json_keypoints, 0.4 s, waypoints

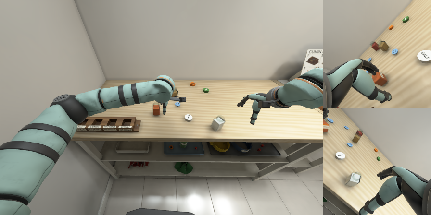R 489 -317 178, 0 0 -100, 100 0 0, 81, tips 13 -10 103, 18 89 104, 3 90 105. L 567 24 118, 0 0 -100, -99 -13 0, 60, tips 13 -3 105, 18 -75 105, 4 -75 105. Base. Camera 158 4 496, 73 5 -68, 6 -100 -1
{"right": {"points": [489.4, -317.1, 298.2, 438.8, -316.8, 178.4, 539.4, -316.9, 178.1], "thumb": [12.6, -10.4, 103.3], "index": [17.8, 89.0, 104.3], "middle": [3.4, 89.6, 105.3]}, "left": {"points": [566.5, 23.5, 238.3, 527.4, 18.6, 118.1, 606.3, 28.8, 118.4], "thumb": [13.0, -3.3, 104.8], "index": [17.8, -75.4, 105.0], "middle": [3.5, -75.3, 105.1]}, "base": [0.0, 0.0, 0.000]}

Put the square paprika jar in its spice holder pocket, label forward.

{"right": {"points": [489.3, -316.6, 298.3, 438.8, -316.4, 178.4, 539.4, -316.5, 178.2], "thumb": [12.6, -10.3, 103.3]}, "left": {"points": [628.4, 67.2, 248.8, 588.5, 64.1, 128.9, 668.1, 69.2, 128.8], "thumb": [12.9, -2.9, 105.0], "index": [17.8, -75.5, 105.0], "middle": [3.5, -76.1, 105.3]}}
